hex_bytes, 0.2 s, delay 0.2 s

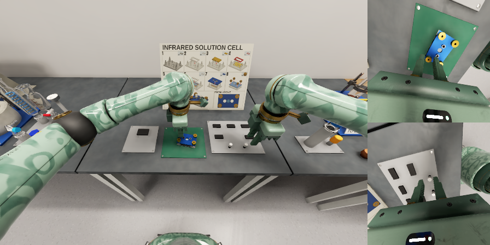R 254 393 266, 0 100 1, -1 1 -100, 24. L -12 415 315, 1 100 0, 4 0 -100, 22. Base. Head 1 49. Camera 461, 0 75 66, 100 0 0

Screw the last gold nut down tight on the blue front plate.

800800800800800800C738037F97F98098025AFCBD800800800800800
